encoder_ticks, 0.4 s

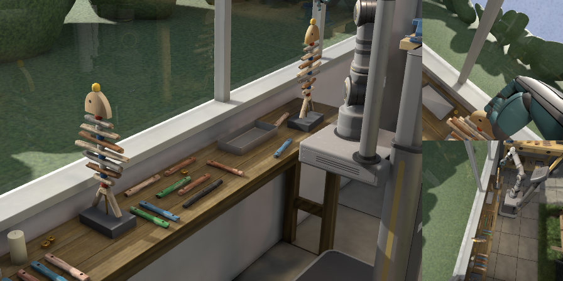R joints 52 -5 -2 76 39 97 -46, 331 -169 496, -2 26 -97, 99 10 0, 0, tips 18 37 68, 14 44 106, 5 36 62. Torso joints 518. Base. Camera -747 1751 957, 58 -69 -42, -77 -64 0
2638,1991,2022,2918,2490,3154,1526,0,18,37,68,14,44,106,5,36,62,518,0,0,2048

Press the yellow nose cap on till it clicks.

2709,1869,2036,3028,2501,3201,1493,0,18,37,67,15,41,105,5,36,62,518,0,0,2048
